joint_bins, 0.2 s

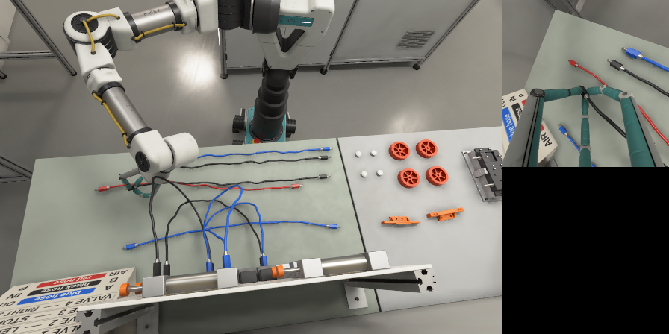R joints 109 59 -108 101 -118 101 117, 554 -457 64, 12 -60 -79, -15 77 -62, 8, tips 0 -13 197, 8 5 198, -8 4 198. Torso joints 292. Base. Camera 797 -125 904, -38 3 -93, -6 100 6

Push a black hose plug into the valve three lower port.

128 128 128 128 128 128 128 64 128 129 128 126 127 126 130 127 126 128 128 128 128
